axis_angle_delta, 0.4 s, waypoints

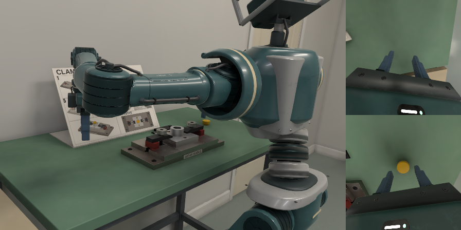R 475 -300 53, 0 0 -100, 17 -99 0, 58. L 360 420 131, 0 0 -100, -88 48 0, 50. Base. Camera -401 874 431, 66 -71 -26, -72 -69 7

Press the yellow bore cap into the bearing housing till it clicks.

right position: 0.0 0.1 -3.0; rotation: 0.61 -0.79 -0.04 0.5
left position: 0.0 0.0 0.0
